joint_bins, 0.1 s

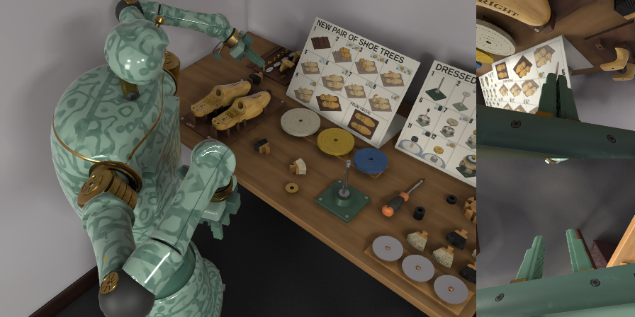R joints 127 64 -88 134 -106 126 -139, 325 -249 1118, 0 0 -100, 21 98 -1, 30. L joints 84 128 -92 121 111 -34 -6, 327 573 999, 71 1 -71, 0 100 0, 2. Torso joints 304. Base. Camera 498 -883 1982, -13 70 -71, 99 13 -6

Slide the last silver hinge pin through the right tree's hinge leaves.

128 128 128 129 128 128 128 69 128 129 128 128 128 128 127 0 128 119 114 128
